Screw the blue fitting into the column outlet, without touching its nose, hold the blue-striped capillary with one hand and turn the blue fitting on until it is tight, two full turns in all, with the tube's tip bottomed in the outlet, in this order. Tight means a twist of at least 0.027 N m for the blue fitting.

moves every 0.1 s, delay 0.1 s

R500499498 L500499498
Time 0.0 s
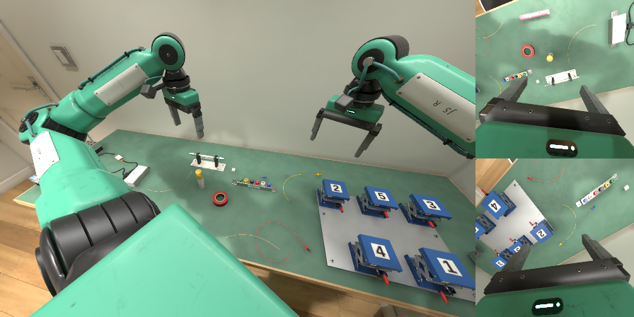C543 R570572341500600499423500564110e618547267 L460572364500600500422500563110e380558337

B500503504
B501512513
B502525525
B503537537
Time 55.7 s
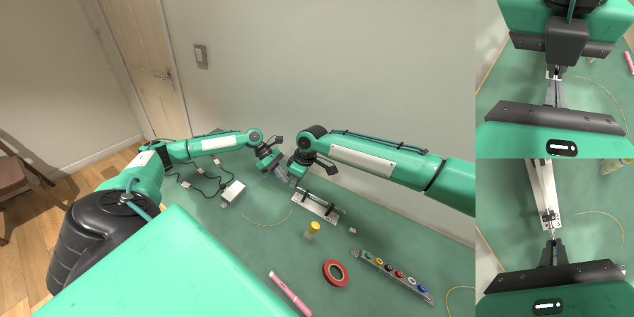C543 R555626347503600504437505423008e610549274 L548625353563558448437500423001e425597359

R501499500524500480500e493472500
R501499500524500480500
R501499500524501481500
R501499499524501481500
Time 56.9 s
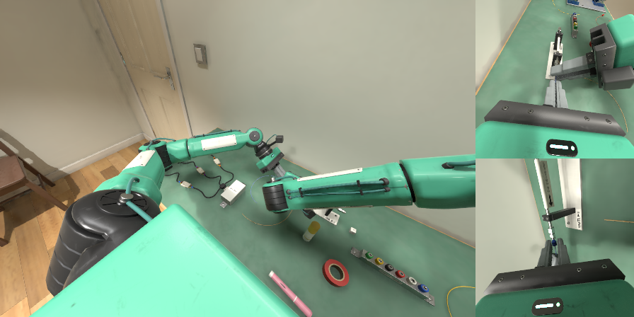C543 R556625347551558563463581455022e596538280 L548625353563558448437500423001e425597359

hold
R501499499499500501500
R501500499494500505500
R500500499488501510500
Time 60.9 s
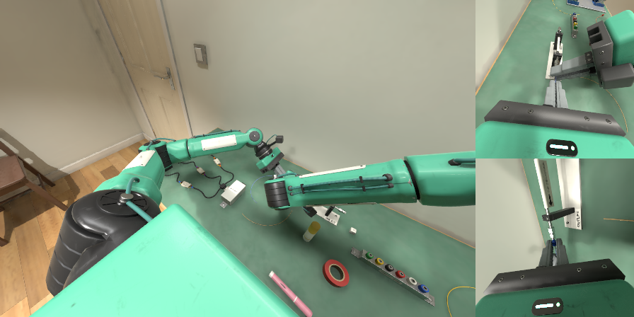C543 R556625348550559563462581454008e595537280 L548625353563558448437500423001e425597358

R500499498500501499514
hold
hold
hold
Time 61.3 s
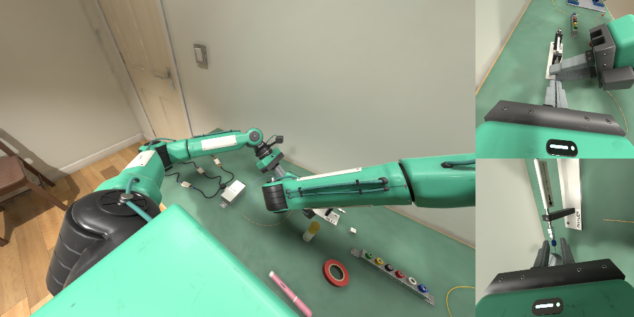C543 R556625347551559563463581454022e595537280 L548625353563558448437500423001e425597359

R501499499497500503500
R501500498492500507500
R501500498484500513500
R500501498476500520500
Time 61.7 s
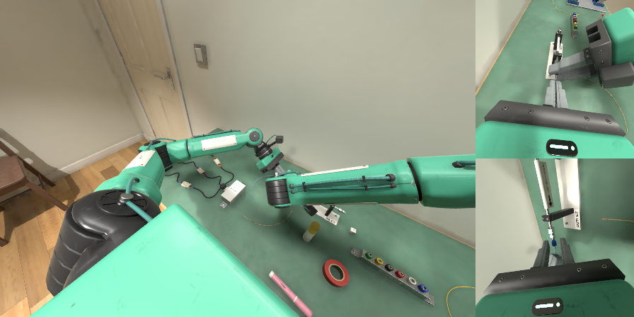C543 R556625347545571555456571445022e600537278 L548625353563558448437500423001e425597359

R499500498470500525500
R498500497467500528500
R498500497465500530500
R498500497465500530500
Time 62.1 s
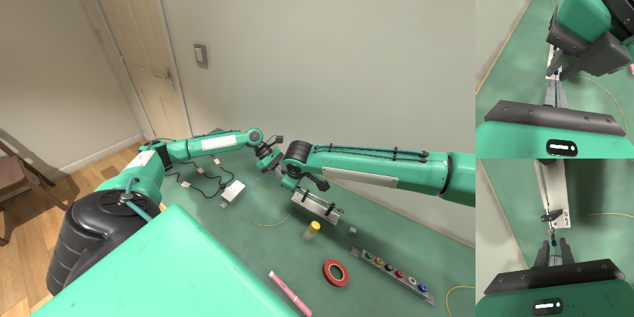C543 R555626347512598514437519424022e609545273 L548625353563558448437500423001e425597359

R498499497466499529500
R498499496468499527500
R498499496474500521500e478531514
R498499497482500515500
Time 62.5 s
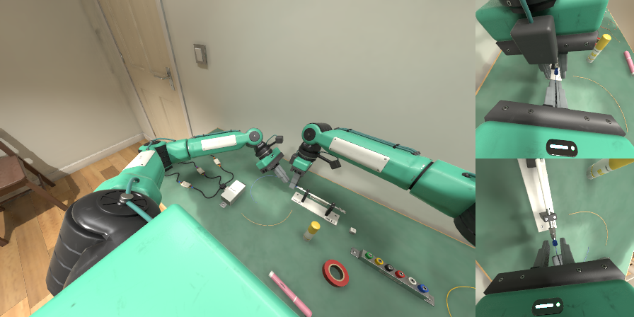C543 R555626346475592470442461429022e605561277 L548625353563558448437500423001e425597358

R499498498489500509500
hold
R501499498499500501486
hold
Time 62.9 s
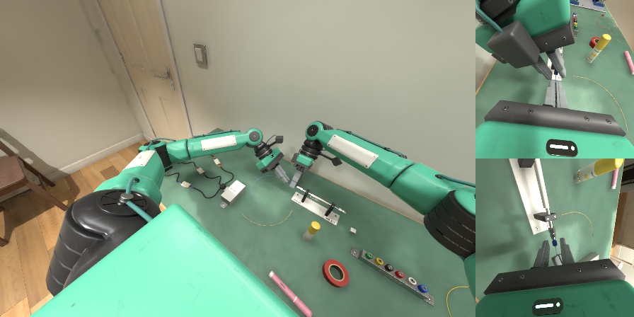C543 R555626346467586461446449434018e601565279 L548625353563558448437500423001e425597358

hold
R500499499501500499497
R500500499502500498500
R500500499504500497500
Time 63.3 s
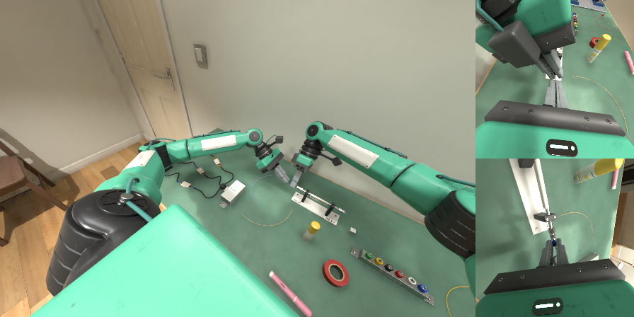C543 R554626346468587461445450433008e602565279 L548625353563558448437500423001e425597359

R500500499508500494500
R500500499511500491500
R500500499514500488500e511481494 Le502502500
R500500499516500487500
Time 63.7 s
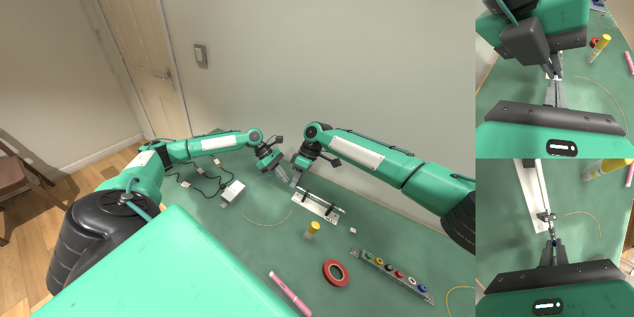C543 R555626346479595475440467427008e606559277 L548625353563558448437500423001e425597359

R500499499517500486500
R500499499516500487500
R500499499516500487500
R500499499516500487500e500477497
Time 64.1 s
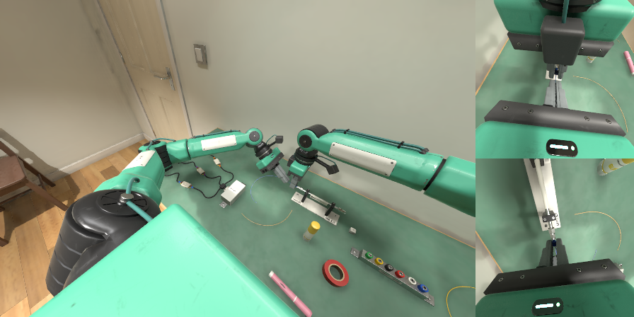C543 R555626346499600499437498422008e610550274 L548625353563558448437500423001e425597359

R500499499517500486500
R500499499517500486500
R500499499516501487500
R500499499516501487500
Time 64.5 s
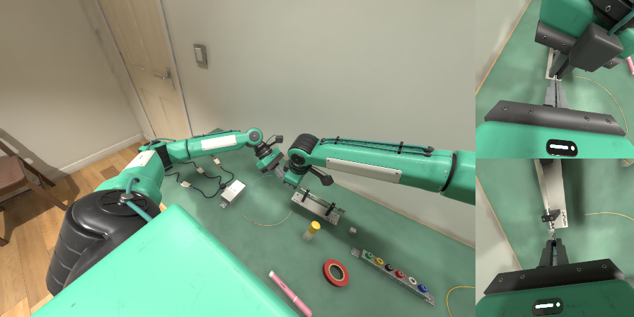C543 R555626347518596523440529426008e608541273 L548625353563558448437500423001e425597359

R500499499516500486500
R500498499516500486500
R500498499516500487500
R500498499517500487500
